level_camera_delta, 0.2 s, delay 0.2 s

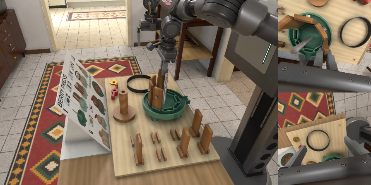R 63 439 1044, 0 100 0, 98 0 19, 110. L 115 487 817, -7 100 -1, -19 0 98, 11. Base. Camera 672, 1 60 80, 100 -1 0

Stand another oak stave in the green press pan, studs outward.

R500500500 L502509500499500500489 B500500500
